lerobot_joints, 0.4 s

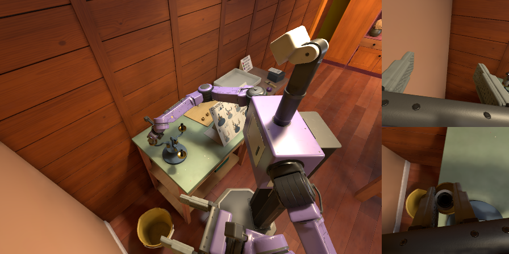R joints 76 35 97 82 21 95 48, 659 -206 168, 45 -22 -86, -43 -90 0, 26. L joints 145 120 77 138 79 55 -17, 433 364 546, 94 -34 -7, -35 -93 -13, 94. Torso joints 835. Base. Camera 380 496 1001, 3 -69 -72, -100 -1 -4
{"right_j1.pos": 75.9, "right_j2.pos": 34.5, "right_j3.pos": 96.7, "right_j4.pos": 82.4, "right_j5.pos": 20.5, "right_j6.pos": 95.0, "right_j7.pos": 48.2, "right_grip.pos": 28, "left_j1.pos": 145.0, "left_j2.pos": 119.7, "left_j3.pos": 77.0, "left_j4.pos": 137.5, "left_j5.pos": 79.4, "left_j6.pos": 55.0, "left_j7.pos": -17.0, "left_grip.pos": 100, "t1.pos": 834.9, "forward.pos": 0.0, "left.pos": 0.0, "turn_left.pos": 0.0}

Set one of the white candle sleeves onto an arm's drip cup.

{"right_j1.pos": 76.0, "right_j2.pos": 34.5, "right_j3.pos": 96.6, "right_j4.pos": 82.4, "right_j5.pos": 20.6, "right_j6.pos": 95.1, "right_j7.pos": 48.1, "right_grip.pos": 43, "left_j1.pos": 145.0, "left_j2.pos": 119.7, "left_j3.pos": 77.0, "left_j4.pos": 137.5, "left_j5.pos": 79.4, "left_j6.pos": 55.1, "left_j7.pos": -17.0, "left_grip.pos": 100, "t1.pos": 834.9, "forward.pos": 0.0, "left.pos": 0.0, "turn_left.pos": 0.0}
